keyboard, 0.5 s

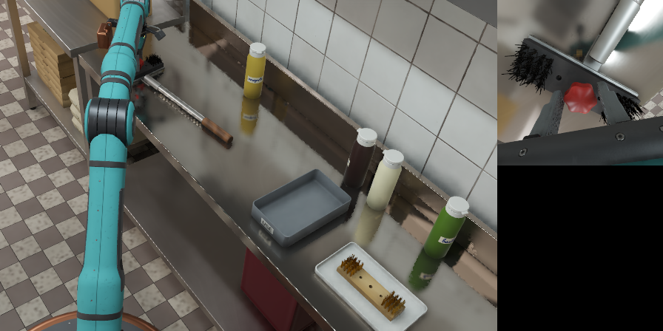R -269 1162 1655, 0 100 0, -4 0 -100, 47. Camera 1210, 7 70 71, 100 -10 0

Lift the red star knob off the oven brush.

> e59
